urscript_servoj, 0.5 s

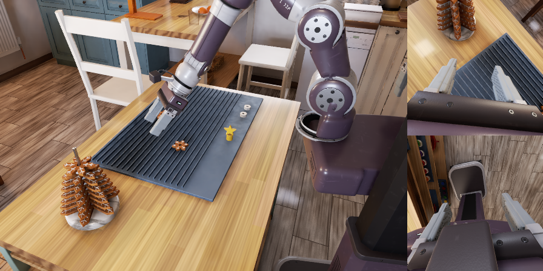R joints -21 -13 13 137 0 43 22, 256 -111 274, 0 0 -100, 0 -100 0, 94. L joints 74 22 22 109 -97 26 -46, 89 649 198, -29 55 -78, 88 47 1, 65. Torso joints 737. Base. Camera -619 405 693, 80 11 -59, 14 -99 1
servoj([-0.3744, -0.2189, 0.2284, 2.3887, -0.0020, 0.7437, 0.3757]) # right
rq_move(0) # right
servoj([1.2977, 0.3850, 0.3777, 1.9051, -1.6853, 0.4473, -0.8002]) # left
rq_move(79) # left
set_torso([0.737])
set_base([0.000, 0.000, 0.0000])

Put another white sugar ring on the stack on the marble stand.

servoj([-0.3743, -0.2181, 0.2285, 2.3888, 0.0001, 0.7436, 0.3741]) # right
servoj([0.9543, 0.2725, 0.5279, 2.0001, -1.7275, 0.5316, -0.5436]) # left
rq_move(95) # left
set_base([0.000, 0.000, -0.0001])
